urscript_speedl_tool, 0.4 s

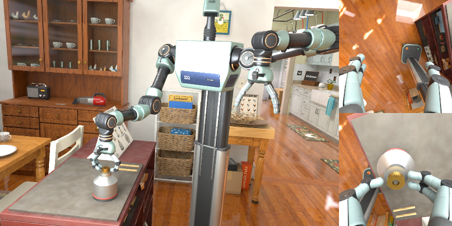R -262 531 1127, 0 100 0, -96 0 29, 46, tips 0 -32 130, 12 31 130, -12 32 131. L 332 167 965, 0 100 0, -82 0 58, 126, tips 0 75 145, 12 -74 147, -12 -74 147. Base. Camera 667, 1 21 98, 100 -5 0

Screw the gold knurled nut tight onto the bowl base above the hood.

speedl(in_tool([0.000, 0.000, -0.086, 0.00, 0.00, 0.00]), a=5) # right
rq_move(162) # right
set_thumb([0.000, 0.000, 0.000]) # right
set_index([0.000, 0.000, 0.000]) # right
set_middle([0.000, -0.003, 0.000]) # right
speedl(in_tool([0.000, 0.000, 0.000, 0.00, 0.00, 0.00]), a=5) # left
rq_move(0) # left
set_thumb([0.000, 0.000, 0.000]) # left
set_index([0.000, 0.000, 0.000]) # left
set_middle([0.000, 0.000, 0.000]) # left
set_base([0.000, 0.000, 0.000])
